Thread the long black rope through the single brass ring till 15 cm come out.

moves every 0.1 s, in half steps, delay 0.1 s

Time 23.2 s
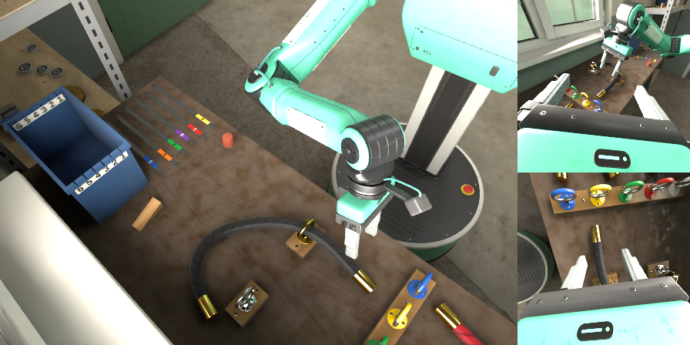C557 R540666316505593464436476427059e499657410 L604631308401516505508521597110e715686343

hold
hold
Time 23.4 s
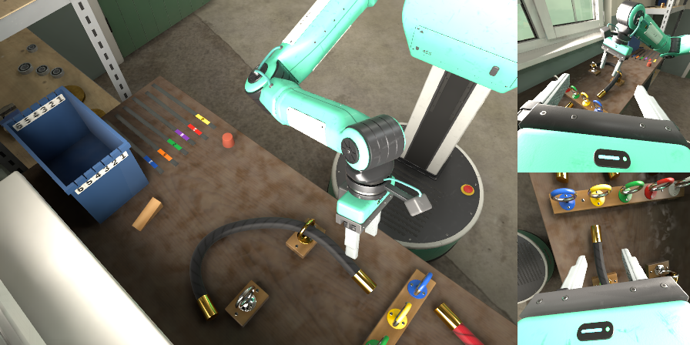C557 R540666316505593464436476427059e499657410 L604631308401516505508521597110e715686343

hold
hold
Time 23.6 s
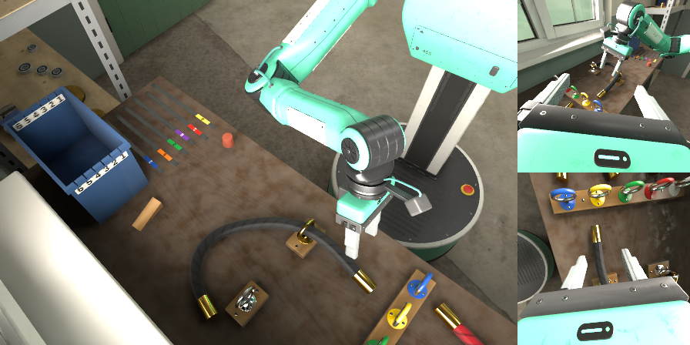C557 R540666316505593464436476427059e499657410 L604631308401516505508521597110e715686343

hold
hold
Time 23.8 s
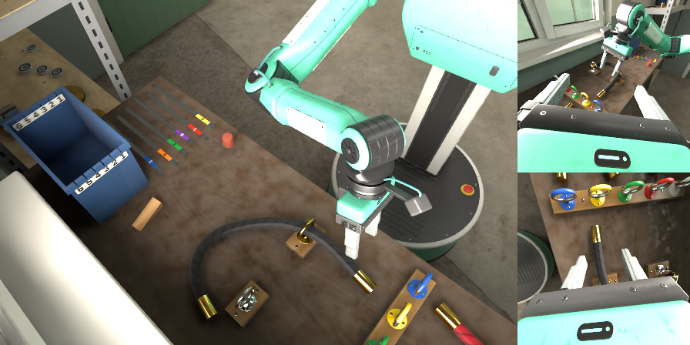C557 R540666316505593464436476427059e499657410 L604631308401516505508521597110e715686343

done
